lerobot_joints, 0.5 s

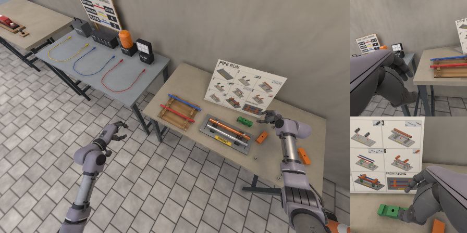R joints 20 35 66 44 -48 34, 588 -532 117, 27 47 -84, 77 -63 -10, 26, tips 15 18 124, 23 75 126, 5 44 74, -11 41 66, -27 38 59. L joints -11 24 113 45 -38 4, 487 282 152, 33 -45 -83, -93 0 -37, 34, tips 14 -22 124, 23 -71 125, 5 -71 126, -11 -40 66, -27 -37 60. Torso joints 608. Base. Head 0 63. Camera 223 0 853, 45 0 -89, 0 -100 0
{"right_j1.pos": 19.6, "right_j2.pos": 34.6, "right_j3.pos": 65.8, "right_j4.pos": 44.0, "right_j5.pos": -47.7, "right_j6.pos": 33.9, "right_grip.pos": 27, "right_thumb_x.pos": 15.3, "right_thumb_y.pos": 18.5, "right_thumb_z.pos": 124.2, "right_index_x.pos": 23.0, "right_index_y.pos": 74.6, "right_index_z.pos": 125.7, "right_middle_x.pos": 5.0, "right_middle_y.pos": 43.9, "right_middle_z.pos": 73.9, "right_ring_x.pos": -11.4, "right_ring_y.pos": 40.6, "right_ring_z.pos": 65.6, "right_little_x.pos": -27.1, "right_little_y.pos": 37.7, "right_little_z.pos": 59.4, "left_j1.pos": -11.3, "left_j2.pos": 24.0, "left_j3.pos": 112.6, "left_j4.pos": 45.3, "left_j5.pos": -37.9, "left_j6.pos": 4.0, "left_grip.pos": 35, "left_thumb_x.pos": 14.5, "left_thumb_y.pos": -22.3, "left_thumb_z.pos": 124.2, "left_index_x.pos": 22.6, "left_index_y.pos": -70.8, "left_index_z.pos": 125.2, "left_middle_x.pos": 5.0, "left_middle_y.pos": -71.0, "left_middle_z.pos": 125.6, "left_ring_x.pos": -11.3, "left_ring_y.pos": -40.1, "left_ring_z.pos": 65.8, "left_little_x.pos": -27.0, "left_little_y.pos": -37.4, "left_little_z.pos": 59.7, "t1.pos": 608.1, "forward.pos": 0.0, "left.pos": 0.0, "turn_left.pos": 0.0, "pan.pos": 0.0, "tilt.pos": 63.0}

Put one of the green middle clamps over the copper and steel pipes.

{"right_j1.pos": 25.9, "right_j2.pos": 28.3, "right_j3.pos": 50.0, "right_j4.pos": 44.1, "right_j5.pos": -39.8, "right_j6.pos": 23.3, "right_grip.pos": 27, "right_thumb_x.pos": 14.9, "right_thumb_y.pos": 18.0, "right_thumb_z.pos": 124.2, "right_index_x.pos": 23.3, "right_index_y.pos": 75.4, "right_index_z.pos": 125.7, "right_middle_x.pos": 5.0, "right_middle_y.pos": 43.9, "right_middle_z.pos": 73.3, "right_ring_x.pos": -11.6, "right_ring_y.pos": 40.6, "right_ring_z.pos": 65.0, "right_little_x.pos": -27.4, "right_little_y.pos": 37.9, "right_little_z.pos": 59.2, "left_j1.pos": -11.3, "left_j2.pos": 24.0, "left_j3.pos": 112.6, "left_j4.pos": 45.4, "left_j5.pos": -37.9, "left_j6.pos": 3.9, "left_grip.pos": 35, "left_thumb_x.pos": 14.6, "left_thumb_y.pos": -22.3, "left_thumb_z.pos": 124.2, "left_index_x.pos": 22.7, "left_index_y.pos": -70.7, "left_index_z.pos": 125.3, "left_middle_x.pos": 5.0, "left_middle_y.pos": -71.4, "left_middle_z.pos": 125.6, "left_ring_x.pos": -11.4, "left_ring_y.pos": -39.9, "left_ring_z.pos": 65.3, "left_little_x.pos": -27.3, "left_little_y.pos": -37.4, "left_little_z.pos": 59.8, "t1.pos": 608.1, "forward.pos": 0.0, "left.pos": -0.2, "turn_left.pos": 0.0, "pan.pos": -0.1, "tilt.pos": 63.0}
